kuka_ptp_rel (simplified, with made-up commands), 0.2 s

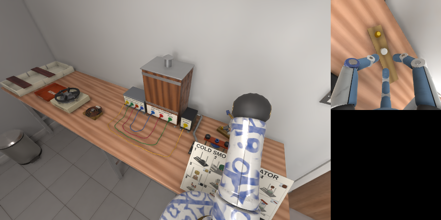R joints 12 49 -17 92 37 20 39, 618 -245 889, 37 -15 -92, -7 -99 13, 38, tips 0 -26 147, 23 14 146, -23 13 147. Torso joints 579. Base. Camera 23 156 1609, 73 4 -69, 6 -100 0

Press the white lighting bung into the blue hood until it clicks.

PTP_REL {A1 -1.43, A2 1.82, A3 -2.51, A4 -3.58, A5 -1.35, A6 4.89, A7 2.71}
GRIP(37.2)
